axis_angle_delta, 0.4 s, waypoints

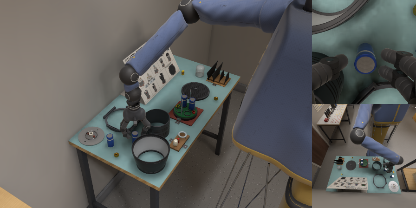R 691 2 831, 0 -1 -100, 82 57 0, 50, tips 0 -37 176, 15 36 178, -15 36 178. Base. Camera -36 996 2070, 40 -65 -65, -85 -52 0

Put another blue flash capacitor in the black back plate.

position: 0.0 0.0 0.0; gripper: 3.9; thumb: 0.0 0.6 0.0; index: 0.0 -0.8 0.0; middle: 0.0 -0.8 0.0
